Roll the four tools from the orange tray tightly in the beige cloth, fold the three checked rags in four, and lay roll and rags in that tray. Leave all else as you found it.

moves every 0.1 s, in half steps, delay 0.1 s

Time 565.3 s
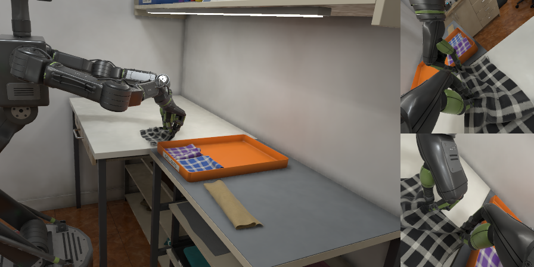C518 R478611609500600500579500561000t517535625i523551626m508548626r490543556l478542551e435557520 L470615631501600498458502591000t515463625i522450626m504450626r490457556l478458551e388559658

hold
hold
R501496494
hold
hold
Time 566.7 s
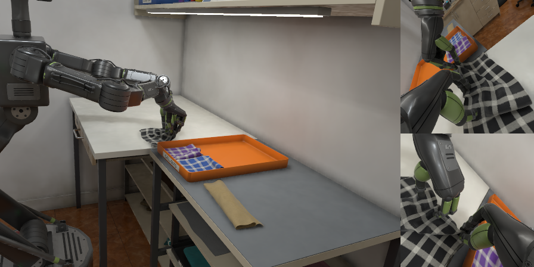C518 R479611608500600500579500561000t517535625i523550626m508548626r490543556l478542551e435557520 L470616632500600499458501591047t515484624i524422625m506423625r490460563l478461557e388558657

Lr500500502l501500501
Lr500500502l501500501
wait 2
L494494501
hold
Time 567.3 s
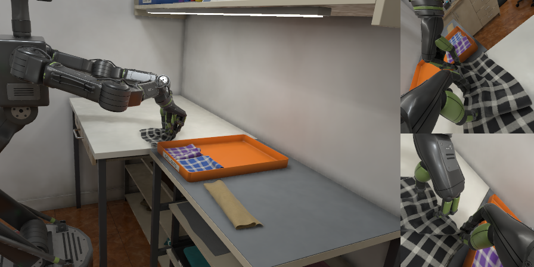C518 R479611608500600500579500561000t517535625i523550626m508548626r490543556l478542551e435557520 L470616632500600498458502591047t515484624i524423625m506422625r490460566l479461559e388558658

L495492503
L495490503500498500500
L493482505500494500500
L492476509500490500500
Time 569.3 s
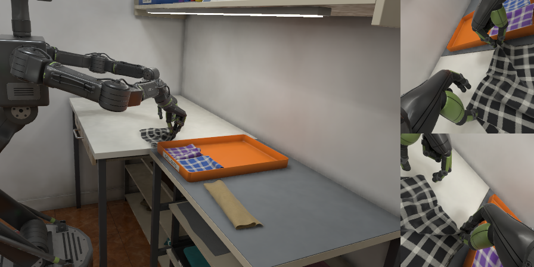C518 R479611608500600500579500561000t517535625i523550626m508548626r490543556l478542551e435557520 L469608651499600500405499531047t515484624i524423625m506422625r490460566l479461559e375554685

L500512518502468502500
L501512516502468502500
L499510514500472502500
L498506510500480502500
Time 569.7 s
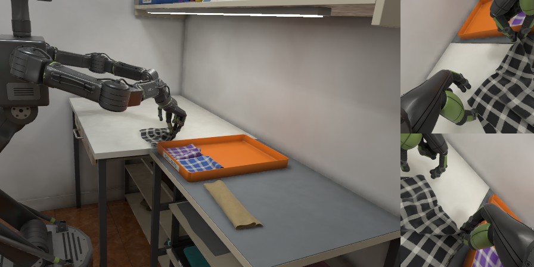C518 R479611608500600500579500561000t517535625i523550626m508548626r490543556l478542551e435557520 L470612655497600500400497505047t515484624i524423625m506422625r490460566l479461559e376554684

L499502506500490500500
hold
hold
Lt500499500i500501500m500501500
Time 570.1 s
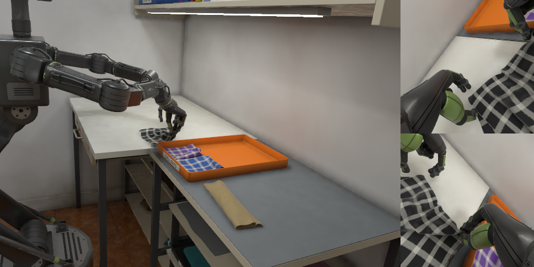C518 R479611608500600500579500561000t517535625i523550626m508548626r490543556l478542551e435557520 L470612656496600500400496498047t515484624i524423625m506422625r490460566l479461559e376554684

L498500500500494500500t500496500m500502500
L500504498500488500500t500492499i500503500m500504499r500500498l500500498
L503510497500482500500t500499500i500501500m500501500r499500500l500501500
L507514497500478500500m500499500r500500501e515502479
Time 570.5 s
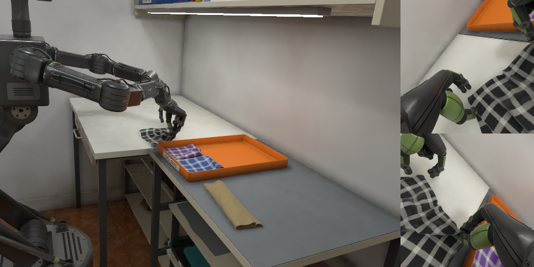C518 R479611608500600500579500561000t517535625i523550626m508548626r490543556l478542551e435557520 L470614656496600499401496490039t515479624i524425625m506425625r490460565l479461558e377555683

L507514495500476500500i500499500r500500501l500500501e515500477
L505512495502478498500m500499500
L503514497502484498500t500501500
L500516500500492500500
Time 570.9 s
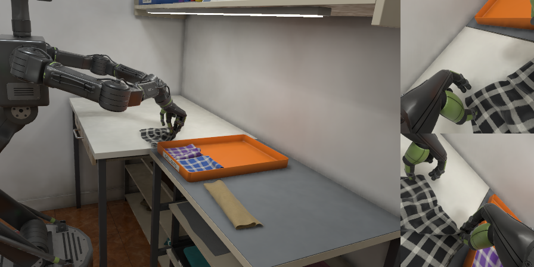C518 R479611608500600500579500561000t517535625i523550626m508548626r490543556l478542551e435557520 L472617655497600500403497476043t515482624i524424625m506424625r490460566l479461559e379555679

L498514502
L498512500
L498510500
L496506499
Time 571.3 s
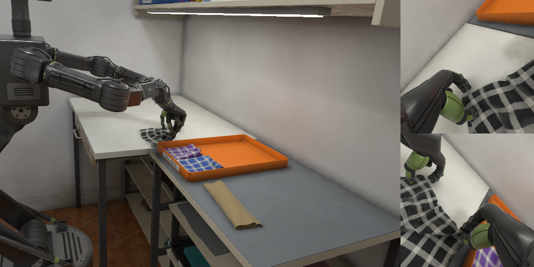C518 R479611608500600500579500561000t517535625i523550626m508548626r490543556l478542551e435557520 L472621655496600499404496474044t515482624i524424625m506424625r490460566l478461559e380557677

L496502501
hold
hold
hold
hold
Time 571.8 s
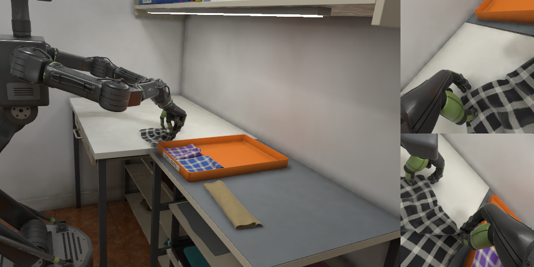C518 R479611608500600500579500561000t517535625i523550626m508548626r490543556l478542551e435557520 L472621655496600499404496474044t515482624i524424625m506424625r490460566l478461559e380558677

hold
L498496502
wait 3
Lt500495500i500505500m500505500
hold
L496498501m500505500
Lt500496500i500505500m500505500
Lt500496500m500505500
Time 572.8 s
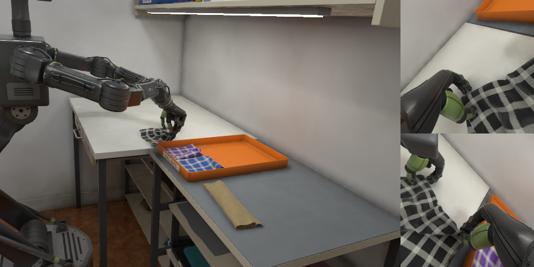C518 R479611608500600500579500561000t517535625i523550626m508548626r490543556l478542551e435557520 L472621655496600499404496474035t515478624i524429625m506428625r490460566l478461559e380557678

Li500504500m500505500
Lt500496500i500505500m500505500
Lt500496500m500505500
Lt500496500i500505500m500505500
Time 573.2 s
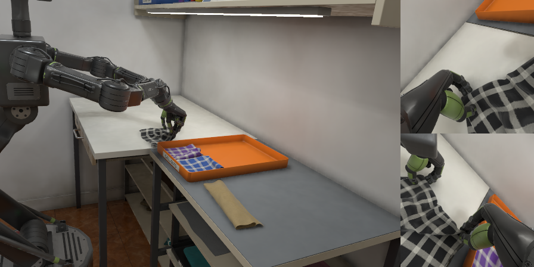C518 R479611608500600500579500561000t517535625i523550626m508548626r490543556l478542551e435557520 L472621655496600499404496474024t515474624i524434625m506435625r490460566l478461559e379557678

Lt500496500i500505500m500505500
Lt500496500i500505500m500505500
Lt500496500i500505500m500505500
Lt500496500i500505500m500505500
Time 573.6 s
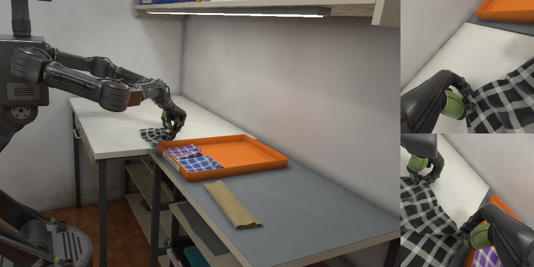C518 R479611608500600500579500561000t517535625i523550626m508548626r490543556l478542551e435557520 L472621655496600499404496474013t515469624i524440625m506441625r490460566l478461559e379557678

Lt500496500i500505500m500505500
Lt500495500i500505500m500505500
Lt499495500i500505500m500506500
Lt499495500i500506500m500506500
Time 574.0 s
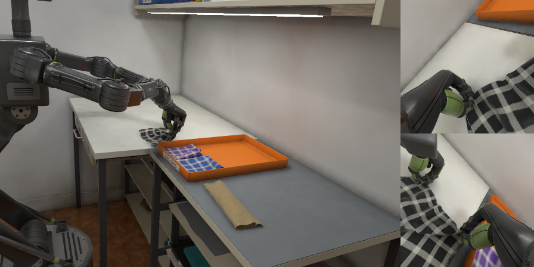C518 R479611608500600500579500561000t517535625i523550626m508548626r490543556l478542551e435557520 L472621655496600499404496474004t516465624i524445626m506446626r490460566l478461559e379557678

Lt500495500i500506499m500506500
Lt500494500i500506499
Lt500492499
Lt501489496i498505498m499506496r500500499
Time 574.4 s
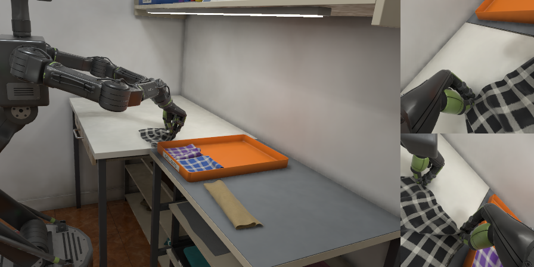C518 R479611608500600500579500561000t517535625i523550626m508548626r490543556l478542551e435557520 L472621655496600499404496474000t515463626i525451625m507450627r490460566l478461559e380557678

Lt502480493i497508497m499510494r500500497l500500498
Lt503474489i496510495m498513492l501500497
Li496509496r500500497
Lt502474490r500500497l501499497
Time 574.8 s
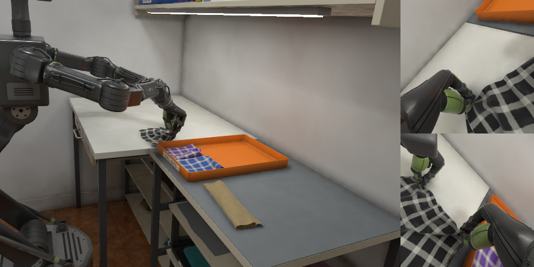C518 R479611608500600500579500561000t517535625i523550626m508548626r490543556l478542551e435557520 L472621655496600499404496474000t515462625i525453625m508451627r490460563l479461557e380557678

Lr500500497
Lr500500497l500500498
Lr500500497l500500498
Li498511495l500500498
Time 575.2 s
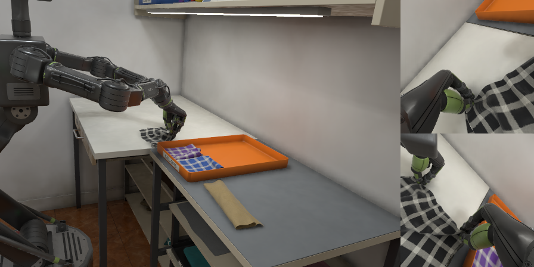C518 R479611608500600500579500561000t517535625i523550626m508548626r490543556l478542551e435557520 L472621655496600499404496474000t515462625i523451625m508451627r490460560l479460555e380557678

Lr500499497l500499498
Ll500499498
Li495508496
Lr500499499l500499499
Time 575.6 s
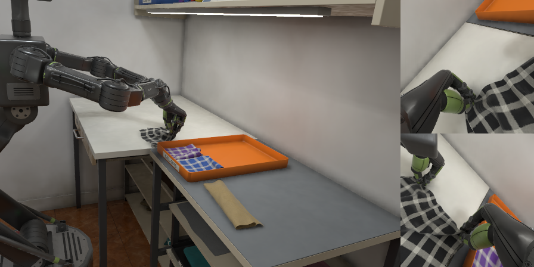C518 R479611608500600500579500561000t517535625i523550626m508548626r490543556l478542551e435557520 L472621655496600499404496474000t515462625i526454624m508450627r490459557l478459552e380557678

hold
Li497510496r499498499
hold
hold
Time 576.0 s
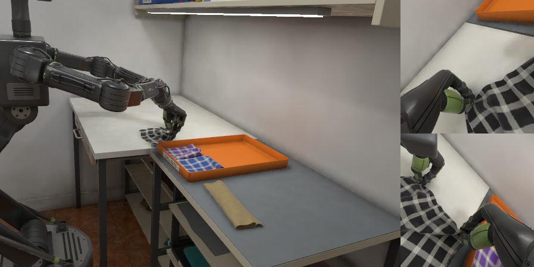C518 R479611608500600500579500561000t517535625i523550626m508548626r490543556l478542551e435557520 L472621655496600499404496474000t515462625i524453625m508450627r490458556l478458551e380557678

Li496508496
hold
hold
hold
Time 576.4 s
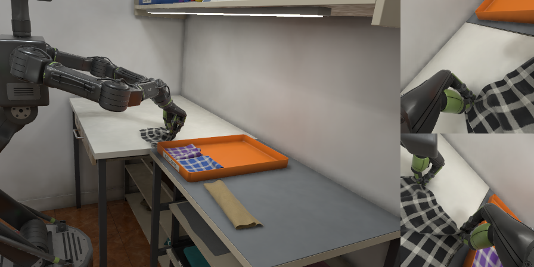C518 R479611608500600500579500561000t517535625i523550626m508548626r490543556l478542551e435557520 L472621655496600499404496474000t515462625i525454624m508450627r490457556l478458551e380557678

Lm497513493
hold
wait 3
L498496502
L496492501
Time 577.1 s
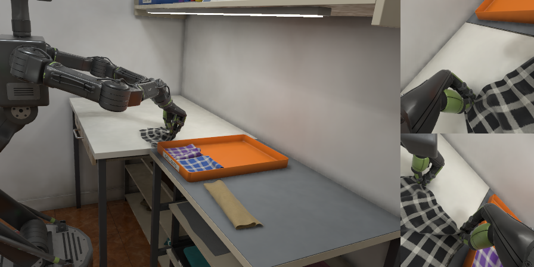C518 R479611608500600500579500561000t517535625i523550626m508548626r490543556l478542551e435557520 L472621655496600499404496474000t515461625i525453625m506451627r490457556l478458551e380557678

R498494500 L496486501500500498500
R496492501 L494480501
R494490501 L487476501500500498500
R489490502500502500500 L481472504
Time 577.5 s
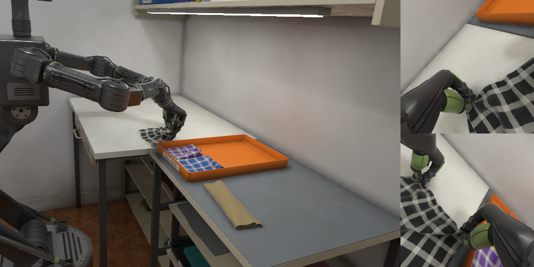C518 R479610608500600500579500561000t517535625i523550626m508548626r490543556l478542551e435557520 L472618655497600500404497474000t515461625i525453625m506451627r490457556l478458551e378556680

R485488503500504500500 L470470506500498498500
R483484504500504498500 L461466508
R481482504500506498500 L453466508500498498500
R476482505500506500500 L451464508e471478539
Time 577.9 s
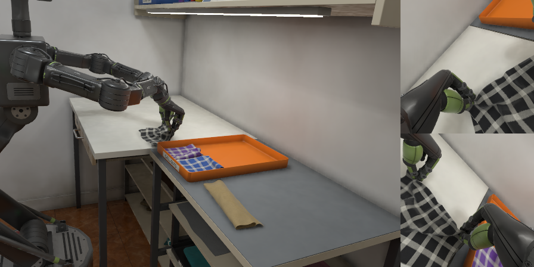C518 R477608609500600500581500559000t517535625i523550626m508548626r490543556l478542551e435556519 L466613656498600500404498473000t515461625i525453625m506451627r490457556l478458551e375554685

R474482505500506500500 L451464508e472474537
R471478504500506500500e503486503 L449464507500498500500
R465474503500506500500 L448462505
R459468499500506500500 L446460503500498500500
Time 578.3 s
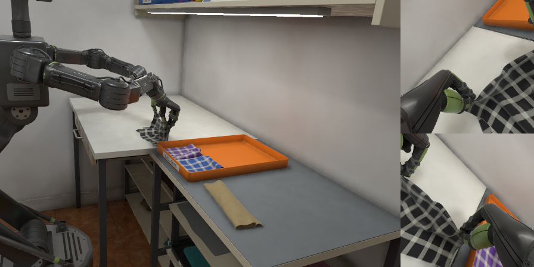C518 R471604609501600500584500555000t517535625i523550626m508548626r490543556l478542551e436554519 L455605658500600500404500472000t515461625i525453625m506451627r490457556l478458551e367548695

R453468498500506500500 L442462502500496500500
R451464498500504500500 L443462500
R451464498500504502500 L443462500500498500500
R452464496500506502500 L445460500500496500500
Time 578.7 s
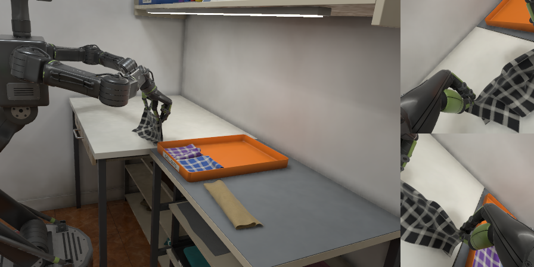C518 R462598609501600500586499552000t517535625i523550626m508548626r490543556l478542551e436552518 L444598658500600500405500470000t515461625i525453625m506451627r490457556l478458551e361545700

R452464496500506500500 L445460500
R452464496500504500500 L445462498500498502500
R452464494 L446464494500498502500
R453464492500502500500 L448464493
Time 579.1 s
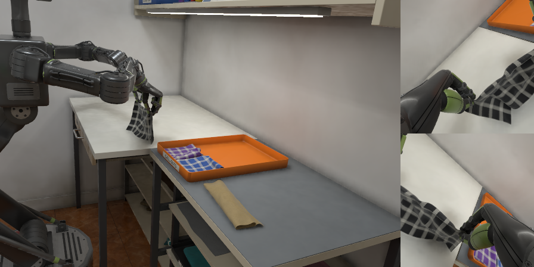C518 R451590608500600500588500548000t516535625i523550626m508548626r490543556l478542551e436549518 L431589658500600500405500468000t515461625i525453625m506451627r490457556l478458551e353541706

R454464488 L451464491e479478510
R455466488 L453464490e482478508
R458466487 L455466488e484482507
R460470487 L459468489e484480507
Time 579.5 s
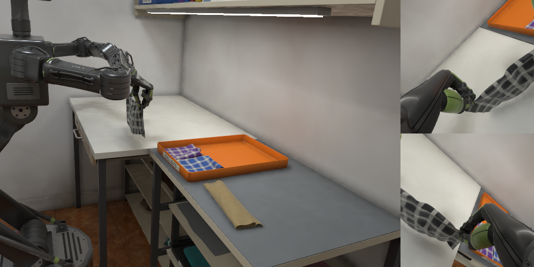C518 R443583606501600500588499548000t516535625i523550626m508548626r490543556l478542551e436547518 L422582656500600500406500467000t515461625i525453625m506451627r490457556l478458551e349538708

R469474491 L469474491e491484502
R479484493 L479484493
R489492496 L490492498
L496496499
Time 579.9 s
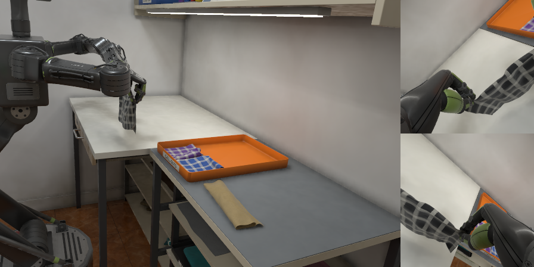C518 R436578603501600500588499548000t516535625i523550626m508548626r490543556l478542551e437544518 L416577655500600500405500467000t515461625i525453625m506451627r490457556l478458551e347535709

hold
hold
hold
hold
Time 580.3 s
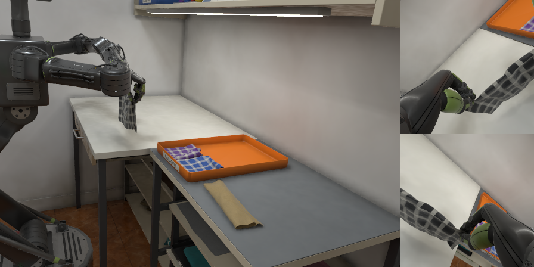C518 R436578603500600500588500548000t516535625i523550626m508548626r490543556l478542551e437544518 L415577655500600500405500467000t515461625i525453625m506451627r490457556l478458551e347535709

L498498498
hold
hold
hold
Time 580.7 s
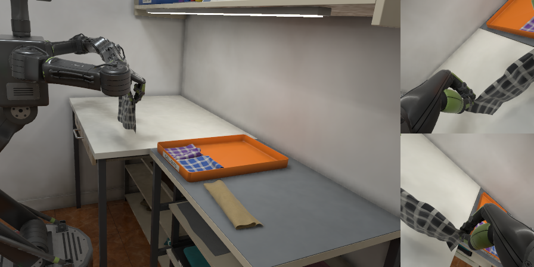C518 R436578603500600500588500548000t516535625i523550626m508548626r490543556l478542551e437544518 L415577654500600500405500467000t515461625i525453625m506451627r490457556l478458551e347535709

hold
hold
hold
hold
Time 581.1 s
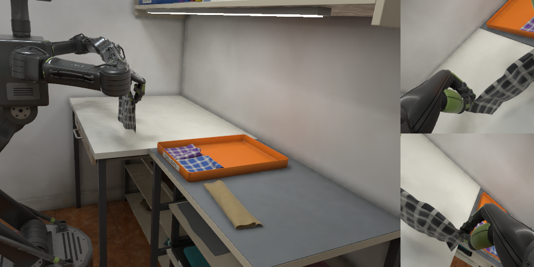C518 R436578603500600500588500548000t516535625i523550626m508548626r490543556l478542551e437544518 L415577654500600500405500467000t515461625i525453625m506451627r490457556l478458551e347535709

hold
hold
hold
hold
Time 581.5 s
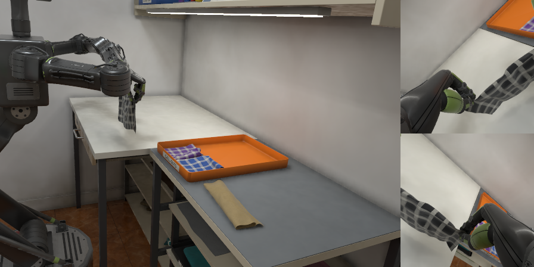C518 R436578603500600500588500548000t516535625i523550626m508548626r490543556l478542551e437544518 L415577654500600500405500467000t515461625i525453625m506451627r490457556l478458551e347535709

hold
hold
hold
hold
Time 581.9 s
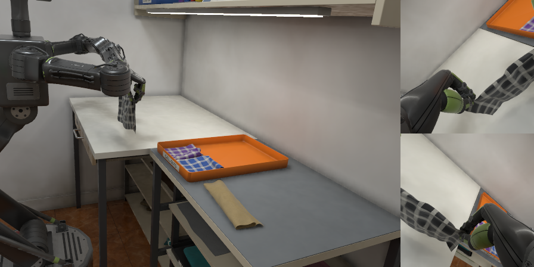C518 R436578603500600500588500548000t516535625i523550626m508548626r490543556l478542551e437544518 L415577654500600500405500467000t515461625i525453625m506451627r490457556l478458551e347535709

hold
R511498504e500494500 L511498504
R526498512 L524498511
R545498520 L544498522500498500500
R560502527 L559500529
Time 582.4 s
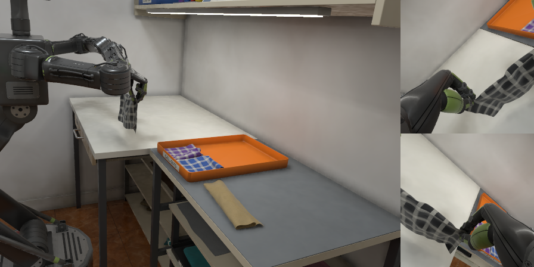C518 R439578604501600500588499548000t516535625i523550626m508548626r490543556l478542551e437543519 L418577656500600500406500467000t515461625i525453625m506451627r490457556l478458551e347534708

R569500529500498500500 L569498531
R571498530 L569500533500498498500
R567500529500498498500 L567500533
R563502528503498497500 L561502530501498496500
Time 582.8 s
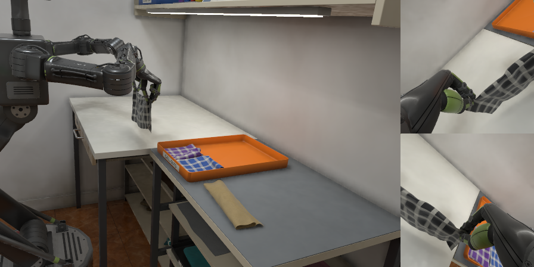C518 R453579611500600499587500549000t516535625i523550626m508548626r490543556l478542551e438544523 L432577663499600500406499466000t515461625i525453625m506451627r490457556l478458551e352535706

R556506524503500495500e504500521 L556504526504500493500
R549508521504500493500 L548508523504500493500e517504489
R534512513504500489500 L533516517504500491500
R519518506505500487500 L516518510505500487500
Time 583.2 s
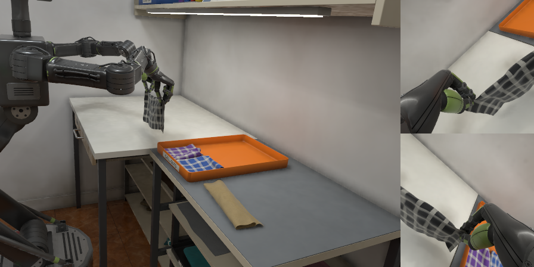C518 R466581617502600501587497549000t516535625i523550626m508548626r490543556l478542551e438544527 L445579669502600501406503466000t515461625i525453625m506451627r490457556l478458551e357537703

R497530497507500485500 L494530499507500485500
R476538489508500481500 L476536489508500481500
R461542483511500480500 L459542481509500479500
R454546478511500478500 L452544477511500478500
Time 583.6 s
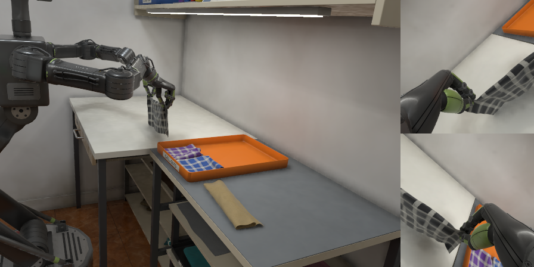C518 R466588617516599507586483549000t516535625i523550626m508548626r490543556l478542551e437551522 L445586669515599507407517466000t515461625i525453625m506451627r490457556l478458551e353543706

R452548477509500477500 L450546477511500478500
R452550477509500479500 L452546477509500479500
R451550479509498479500 L452548477509500479500
R451550479509498477500e482542478 L454548478511500480500e482544500
